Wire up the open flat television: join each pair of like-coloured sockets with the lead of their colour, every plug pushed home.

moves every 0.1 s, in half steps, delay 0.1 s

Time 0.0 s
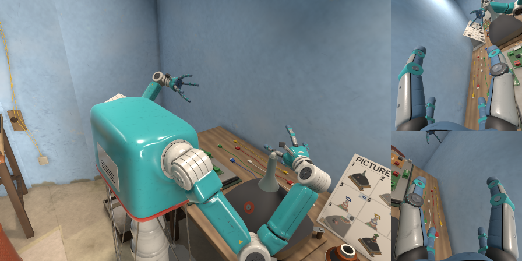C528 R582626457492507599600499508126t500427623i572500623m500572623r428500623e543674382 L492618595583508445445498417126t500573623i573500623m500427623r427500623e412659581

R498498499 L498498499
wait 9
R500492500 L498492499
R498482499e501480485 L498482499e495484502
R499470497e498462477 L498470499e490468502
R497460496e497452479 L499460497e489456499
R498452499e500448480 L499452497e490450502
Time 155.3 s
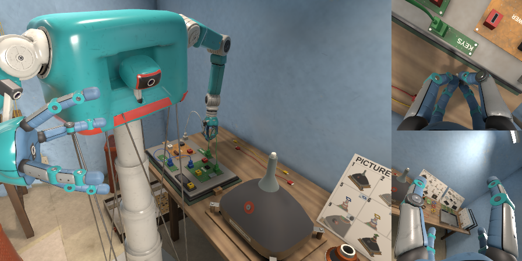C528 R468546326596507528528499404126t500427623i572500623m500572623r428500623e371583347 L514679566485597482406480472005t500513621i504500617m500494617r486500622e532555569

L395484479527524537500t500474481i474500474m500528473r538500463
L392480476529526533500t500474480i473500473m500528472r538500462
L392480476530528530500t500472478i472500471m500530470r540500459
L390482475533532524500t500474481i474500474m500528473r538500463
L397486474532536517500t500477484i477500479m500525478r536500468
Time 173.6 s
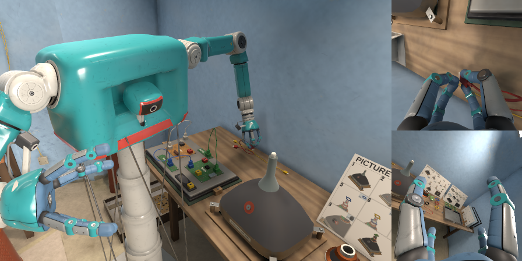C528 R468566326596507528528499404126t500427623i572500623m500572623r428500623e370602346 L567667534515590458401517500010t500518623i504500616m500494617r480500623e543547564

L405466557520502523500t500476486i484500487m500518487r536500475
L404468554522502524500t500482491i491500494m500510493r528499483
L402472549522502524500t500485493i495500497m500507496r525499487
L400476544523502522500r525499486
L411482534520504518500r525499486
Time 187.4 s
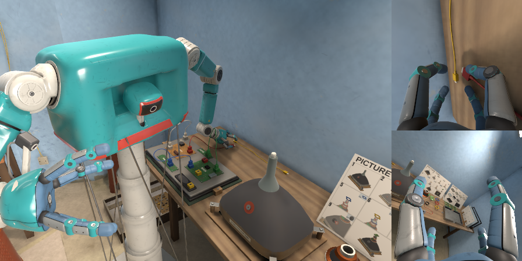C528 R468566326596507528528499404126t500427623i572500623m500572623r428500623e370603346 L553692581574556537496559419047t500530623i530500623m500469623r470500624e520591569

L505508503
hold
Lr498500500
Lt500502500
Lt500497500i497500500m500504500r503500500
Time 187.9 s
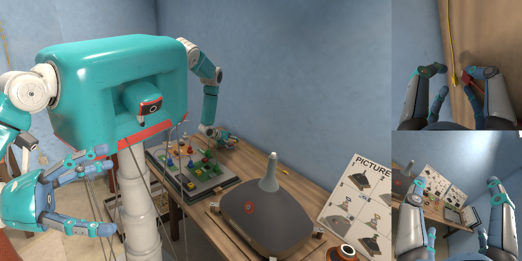C528 R468566325596507528528499404126t500427623i572500623m500572623r428500623e370603346 L553694581574556537496559419046t500529623i530500623m500469623r472500623e519592568

L501504498t500489500i489500500m500512500r511500500
hold
L501504498t500489500i489500500m500512500r510500500
L501504498t500495497i492500497m500508496r509500496
L501506498t500481488i476500485m500524484r527500483
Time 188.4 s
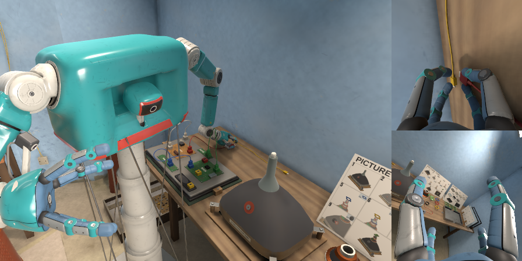C528 R468566325596507528528499404126t500427623i572500623m500572623r428500623e370603346 L553695581574556537496559419025t500521624i518500623m500483623r479500624e519593568

Lt500470477i465500469m500535468r540500465
L501506498t500467475i468500470m500532470r541500463
Lt500468476i477500480m500523480r540500464
Lt500469477m500522481
Lr540500463
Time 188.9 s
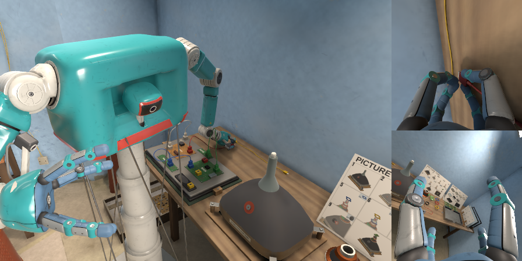C528 R468566325596507528528499404126t500427623i572500623m500572623r428500623e370603346 L553695581574556537496559420010t500519622i506500614m500496614r481500622e519593568

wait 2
L499478497492500498500
L495452496485500499500
L492436494471498504500t500472481i479500483m500520483r539500467
L483436485456494510500t500477486i485500490m500514490r534500476
L472440476450490512500t500483491i492500496m500507496r527500484
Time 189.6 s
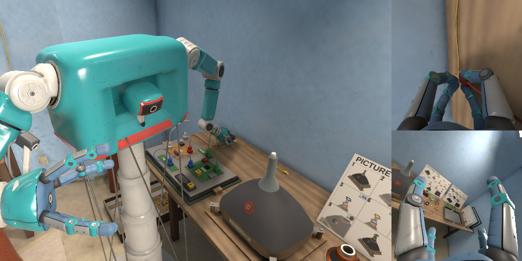C528 R468565326596507528528499404126t500427623i572500623m500572623r428500623e370603346 L552685579572564528495545411009t500519621i506500614m500496614r480500622e524577574

L463450471450488512500t500484491i493500496m500506496r526500484
L452456466451484510500t500485493i494500497m500504497r524500486
L442462464452480508500t500485493i495500497r523500487
L437466464454478509500t500486493i496500497m500503498r521500488
L439468465456476510500
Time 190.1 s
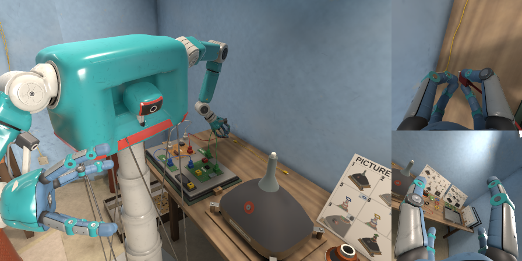C528 R468566326596507528528499404126t500427623i572500623m500572623r428500623e370603346 L539674570562578505508500400012t500520622i507500616m500495615r481500622e524562577

L440468463455474512500
L440468463456474515500
L442468464457472515500
L444468463459472516500
L447470462460472519500
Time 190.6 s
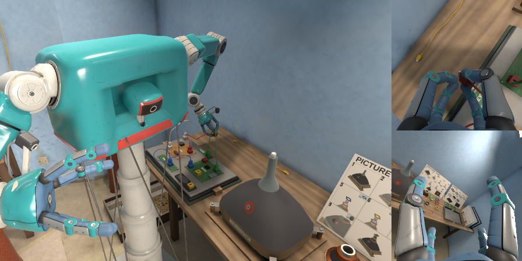C528 R468566326596507528528499404126t500427623i572500623m500572623r428500623e370603346 L522665559553584485535463414013t500520622i507500616m500495615r481500622e523555579

L450472461461470522500
L456474457463470522500
L463478452463470522500
L474488448464472525500
L482500443464472525500
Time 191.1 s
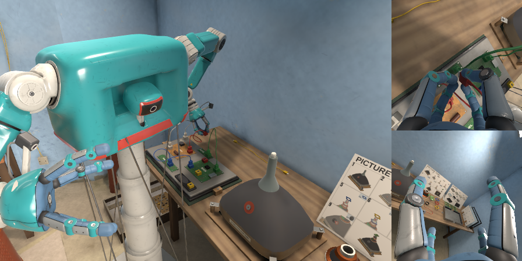C528 R468566326596507528528499404126t500427623i572500623m500572623r428500623e370603346 L510659546542585468565448445013t500520622i507500616m500495615r481500622e522552579

L492518441466470526500
L499540445467470529500
L501566461470472532500
L498580475473476534500t500483492i493500497m500506497r523500488
L500562487481484531500t500481491i491500495m500508496r526500486
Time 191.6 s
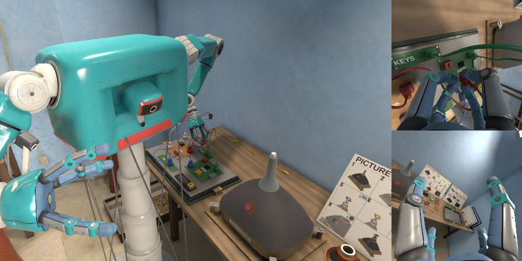C528 R468566326596507528528499404126t500427623i572500623m500572623r428500623e370603346 L508670532530582452589457481013t500520622i507500616m500495615r481500622e518564580

L500536496489492524500t500477488i486500491m500512492r530500481
L500516500496496514500t500478488i487500491r530500481
Lt500482492i492500496m500506497r525500487
hold
hold
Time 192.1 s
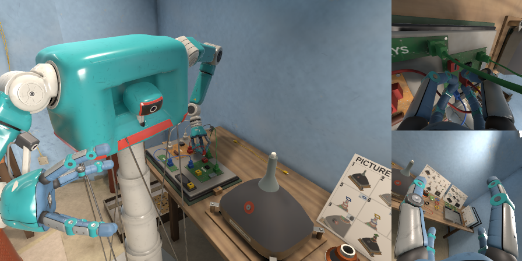C528 R468566326596507528528499404126t500427623i572500623m500572623r428500623e370603346 L508678531520582447595470490011t500519623i507500617m500495616r480500623e519568579

Lt500482491i491500495m500508496r526500486
L502500501501500498500
L504504502
L504506502501502498500
L504506502
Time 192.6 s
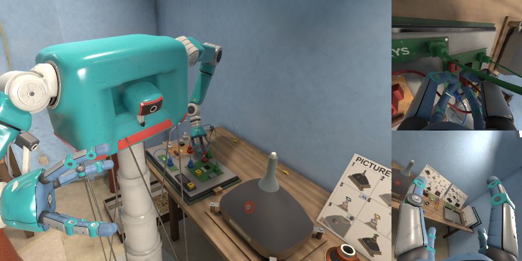C528 R468566326596507528528499404126t500427623i572500623m500572623r428500623e370603346 L508679531521583448594469489010t500519623i507500617m500496617r480500623e519569579

L504506502501502498500
L504506502501502498500
L504506502501502498500
L504506502
L503504499501500498500
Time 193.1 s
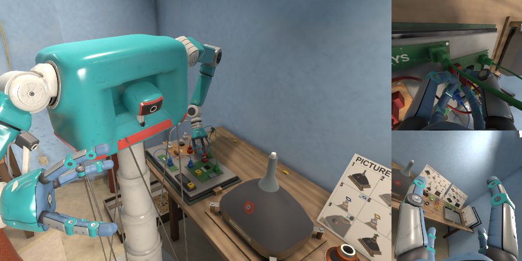C528 R468566326596507528528499404126t500427623i572500623m500572623r428500623e370603346 L509681532521583448594468487010t500519623i507500617m500496617r480500623e518570578

L499502497
L497502496
L497504496
L500502496
L500502496
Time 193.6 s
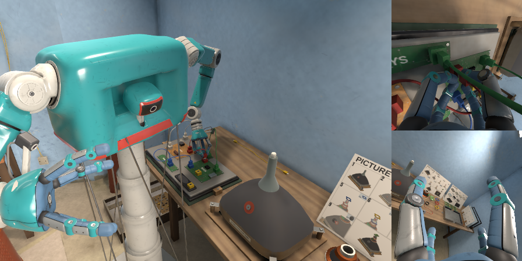C528 R468566326596507528528499404126t500427623i572500623m500572623r428500623e370603346 L509682531522583448594467487010t500519623i507500617m500496617r480500623e517572578

L498502495
L498504495
L500498500t500477487i486500490m500512491r531500481
Lt500476486i484500488m500514489r533500479
hold
